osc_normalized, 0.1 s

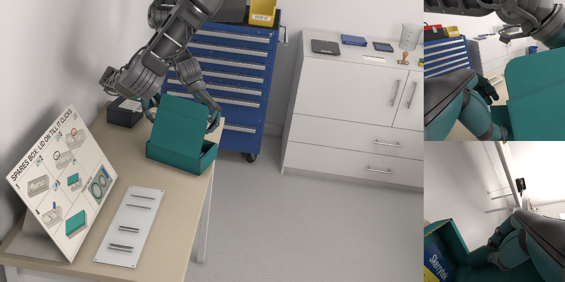R -12 110 151, 27 50 -82, -89 46 -1, 0, tips 14 41 123, 25 51 125, 9 54 125, -10 43 56. L 141 -22 143, -42 26 -87, 67 74 -10, 49, tips 15 -14 125, 24 -78 125, 6 -77 125, -10 -40 66. Base. Camera 351 1560 1017, -22 -83 -52, -97 21 9

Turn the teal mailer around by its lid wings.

[-0.021, -0.030, -0.043, 0.089, -0.053, -0.002, 1.00, 0.000, 0.000, 0.000, 0.000, 0.000, 0.000, 0.000, 0.000, 0.000, 0.000, 0.000, 0.000, -0.017, -0.032, -0.043, 0.000, 0.000, 0.000, 0.28, 0.000, 0.000, 0.000, 0.000, 0.000, 0.000, 0.000, 0.000, 0.000, 0.000, 0.000, 0.000, 0.000, 0.000, 0.000]
